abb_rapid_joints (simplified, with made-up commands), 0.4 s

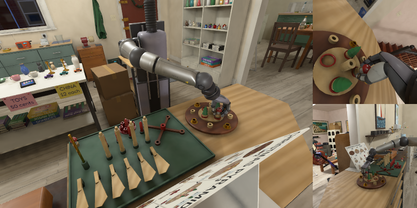R joints 94 0 69 57 -51 -43 -41, 541 179 58, 1 -1 -100, 13 99 0, 18, tips 13 22 104, 18 53 105, 4 52 106, -11 46 102. Torso joints 747. Base. Camera 1015 -211 485, -82 17 -54, 25 97 -7
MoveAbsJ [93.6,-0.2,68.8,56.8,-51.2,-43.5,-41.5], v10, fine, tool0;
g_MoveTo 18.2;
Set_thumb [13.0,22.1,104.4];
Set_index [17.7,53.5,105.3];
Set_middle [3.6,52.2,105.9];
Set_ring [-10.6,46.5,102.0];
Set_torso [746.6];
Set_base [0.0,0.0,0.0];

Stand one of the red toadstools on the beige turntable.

MoveAbsJ [92.8,-0.4,68.5,56.5,-51.3,-42.9,-41.9], v20, fine, tool0;
g_MoveTo 3.7;
Set_thumb [13.6,29.1,102.6];
Set_index [17.7,50.2,104.5];
Set_middle [3.9,49.1,104.7];
Set_ring [-10.6,46.4,102.1];
Set_base [0.0,0.2,0.0];
